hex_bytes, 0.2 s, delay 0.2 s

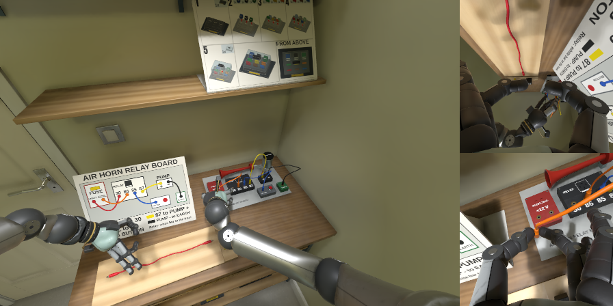R -67 663 511, -12 61 78, 99 12 6, 4, tips 0 -11 144, 23 77 145, 0 11 146, -23 78 145. L -327 666 315, 57 78 25, -31 -8 95, 21, tips 0 20 129, 23 -99 133, 0 -18 131, -23 -102 129. Base. Camera 792, 0 64 77, 100 0 0

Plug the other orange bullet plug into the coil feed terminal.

8B084A95775F7D97FCFFF800800800800800800800800800800800800A1F7477468689B77B4D38800800800800800800800800800800800800800800800
